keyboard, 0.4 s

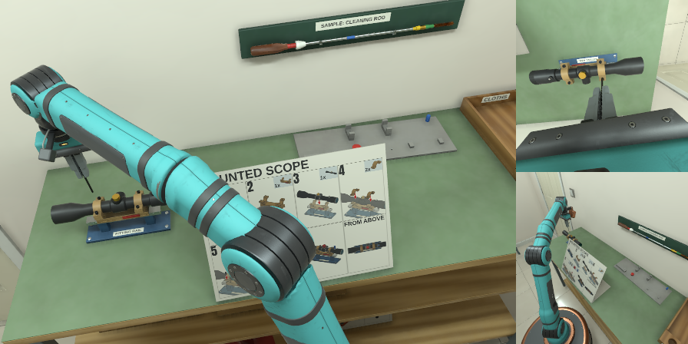R -457 690 697, 0 100 0, -97 0 -26, 4. Base. Camera 1757, -5 72 70, 100 7 0

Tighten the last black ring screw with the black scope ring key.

> d1 r3 s9 q48
